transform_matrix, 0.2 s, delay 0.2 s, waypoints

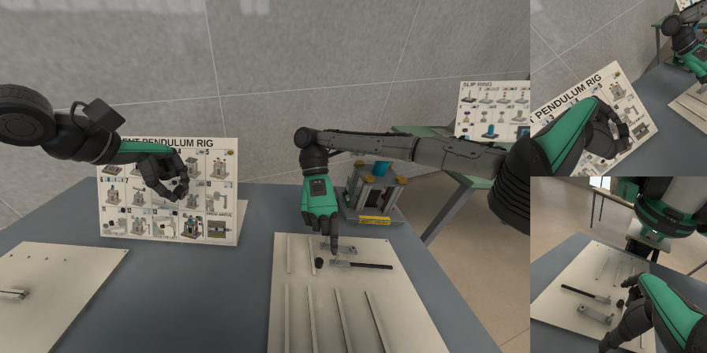R 498 -109 856, -2 -29 -96, -100 9 -1, 72, tips 15 -12 123, 15 105 124, 6 44 75, -9 40 66, -22 39 59. L 475 233 974, -3 -25 -97, -98 18 -1, 12, tips 15 -28 124, 16 -66 125, 6 -44 65, -10 -42 58, -22 -41 52. Base. Head 6 21. Camera 205 13 1209, 81 10 -57, 10 -99 -2
right matrix: -0.091 -0.996 -0.022 0.498 -0.954 0.093 -0.286 -0.109 0.287 -0.005 -0.958 0.856; gripper: 0.072; thumb: 0.015 -0.012 0.123; index: 0.015 0.105 0.124; middle: 0.006 0.044 0.075; ring: -0.009 0.040 0.066; little: -0.022 0.039 0.059
left matrix: -0.172 -0.984 -0.033 0.475 -0.953 0.175 -0.248 0.233 0.250 -0.011 -0.968 0.974; gripper: 0.012; thumb: 0.015 -0.028 0.124; index: 0.016 -0.066 0.125; middle: 0.006 -0.044 0.065; ring: -0.010 -0.042 0.058; little: -0.022 -0.041 0.052
base: 0.000 0.000 0.000
head: 0.108 0.362

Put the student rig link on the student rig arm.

right matrix: -0.093 -0.995 -0.023 0.497 -0.954 0.096 -0.285 -0.111 0.286 -0.004 -0.958 0.857; gripper: 0.071; index: 0.016 0.105 0.123; middle: 0.007 0.044 0.075; ring: -0.009 0.041 0.066; little: -0.021 0.039 0.059
left matrix: -0.174 -0.984 -0.032 0.473 -0.953 0.176 -0.247 0.231 0.249 -0.013 -0.968 0.976; gripper: 0.000; thumb: 0.016 -0.036 0.122; index: 0.016 -0.058 0.124; middle: 0.006 -0.044 0.066; ring: -0.010 -0.042 0.057; little: -0.021 -0.041 0.052
base: 0.004 0.006 0.015
